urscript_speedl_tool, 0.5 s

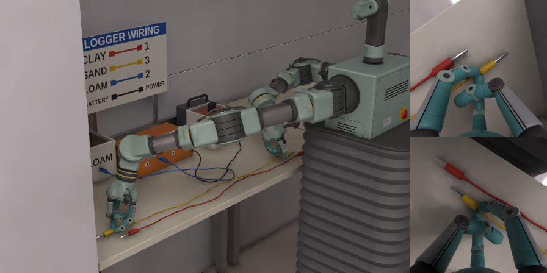R 284 958 2237, 36 92 13, -62 34 -71, 15, tips 0 29 102, 10 2 145, -7 1 143. L -266 955 1686, -24 94 -23, -67 -33 -67, 15, tips 0 -28 103, 8 -3 143, -9 -3 143. Base. Camera 1821, 0 37 93, 100 0 0

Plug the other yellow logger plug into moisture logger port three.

speedl(in_tool([-0.016, -0.036, -0.076, 0.02, -0.16, -0.18]), a=5) # right
rq_move(255) # right
set_thumb([0.000, 0.000, 0.000]) # right
set_index([-0.003, -0.004, -0.002]) # right
set_middle([0.002, -0.002, -0.002]) # right
speedl(in_tool([-0.050, -0.039, -0.147, 0.00, -0.10, 0.32]), a=5) # left
rq_move(255) # left
set_thumb([0.000, 0.000, 0.000]) # left
set_index([0.000, 0.000, 0.000]) # left
set_middle([0.000, 0.000, 0.000]) # left
set_base([0.000, 0.000, 0.000])
